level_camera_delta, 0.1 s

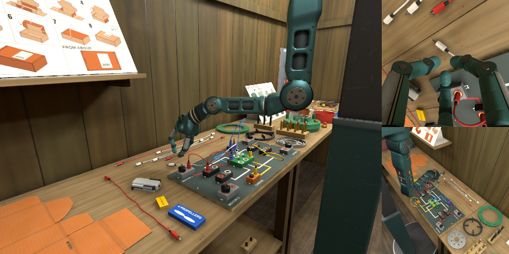R -58 324 799, -34 94 10, 90 35 -25, 18, tips 0 -17 152, 15 9 152, -15 9 153. Base. Camera 396, -1 27 96, 100 3 0

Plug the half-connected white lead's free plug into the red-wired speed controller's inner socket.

R501508499499500498499t500500500i500500500m500500500 B500500500
